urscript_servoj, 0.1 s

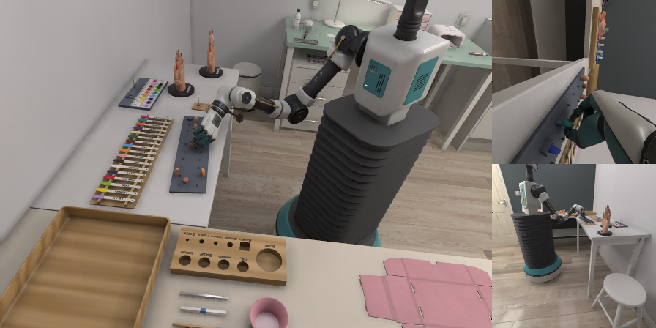R joints 29 13 98 34 -65 -85, 648 -262 809, 71 -27 -65, 34 94 -1, 5, tips 17 32 124, 16 60 126, 6 44 68, -10 41 60, -22 41 54. Torso joints 247. Base. Camera 1004 558 1516, -44 -60 -66, -85 53 8
servoj([0.5039, 0.2204, 1.7123, 0.5982, -1.1303, -1.4816])
rq_move(242)
set_thumb([0.017, 0.032, 0.124])
set_index([0.016, 0.060, 0.126])
set_middle([0.006, 0.044, 0.068])
set_ring([-0.010, 0.041, 0.060])
set_little([-0.022, 0.041, 0.054])
set_torso([0.247])
set_base([0.000, 0.000, 0.0000])

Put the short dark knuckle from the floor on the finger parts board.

servoj([0.5078, 0.2200, 1.7059, 0.6058, -1.1300, -1.4850])
rq_move(253)
set_thumb([0.017, 0.036, 0.123])
set_index([0.017, 0.055, 0.124])
set_middle([0.006, 0.044, 0.067])
set_little([-0.021, 0.041, 0.054])
